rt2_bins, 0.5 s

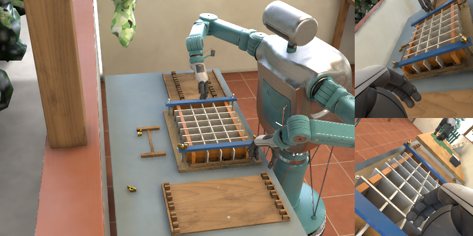R 410 -199 918, -1 1 -100, 26 97 1, 36, tips 15 21 124, 23 72 125, 6 72 125. L 466 351 968, 0 0 -100, -42 91 0, 40, tips 15 -19 124, 24 -74 125, 7 -75 125. Base. Camera 1235 1268 1933, -36 -74 -56, -91 42 2

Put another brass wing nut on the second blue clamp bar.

0 128 128 145 128 128 128 160 128 128 128 129 127 128 128 128 128 128 128 128 128 128 128 148 128 128 128 128 128 128 128 128 128 128 128 128
